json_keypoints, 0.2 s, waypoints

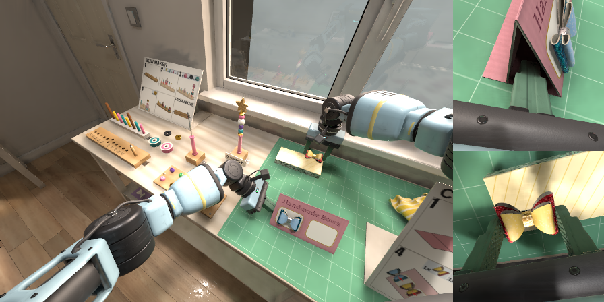R 639 -407 838, 3 -1 -100, 58 81 1, 60. L 452 -204 778, -41 -73 -55, -87 49 -1, 0. Base. Camera 194 -8 1316, 72 -8 -69, -11 -99 0
{"right": {"points": [635.0, -405.7, 958.4, 615.6, -440.0, 838.2, 662.0, -374.8, 838.7]}, "left": {"points": [501.2, -116.4, 844.6, 443.6, -198.8, 778.3, 461.0, -208.6, 778.4]}, "base": [0.0, 0.0, 0.000]}

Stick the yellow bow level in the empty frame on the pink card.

{"right": {"points": [636.8, -406.3, 972.0, 618.1, -438.2, 851.8, 661.7, -377.0, 852.3]}, "left": {"points": [500.1, -115.8, 833.1, 443.1, -196.1, 763.7, 460.6, -205.9, 763.6]}, "base": [-0.1, 0.0, 0.000]}
